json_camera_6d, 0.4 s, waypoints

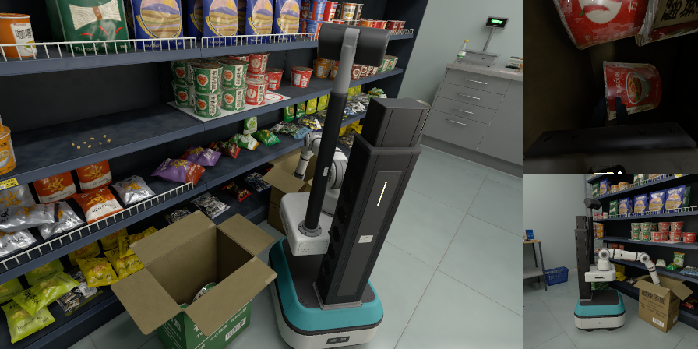R 170 203 1953, -27 85 46, 71 50 -50, 16. Base. Camera 1330, 8 -85 -52
{"arm": {"position": [0.170, 0.203, 1.953], "rotation": [0.647, -0.191, 0.739, 0.713, 0.497, -0.495], "gripper": 0.016}, "base": [0.000, 0.000, 0.000]}

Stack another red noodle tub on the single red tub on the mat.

{"arm": {"position": [0.172, 0.205, 1.950], "rotation": [0.646, -0.190, 0.739, 0.713, 0.496, -0.495], "gripper": 0.013}, "base": [0.000, 0.000, 0.000]}
